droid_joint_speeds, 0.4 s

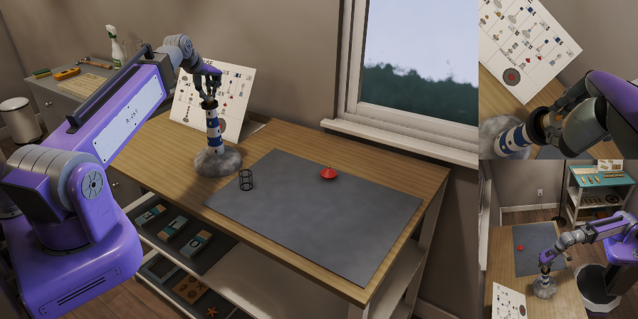R joints -32 101 35 -8 -62 11, 583 327 1074, 4 -1 -100, 92 38 4, 17, tips 15 30 121, 24 63 123, 6 63 122, -8 28 64, -17 31 56. Torso joints 676. Camera 23 -703 1565, 45 71 -54, 81 -58 -9

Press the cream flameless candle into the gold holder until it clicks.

[0.00, -0.03, -0.001, 0.00, 0.03, 0.00, 0.97, 0.000, 0.000, 0.000, 0.000, 0.000, 0.000, 0.000, 0.000, 0.000, 0.000, 0.000, 0.000, 0.000, 0.000, 0.000, -0.001]
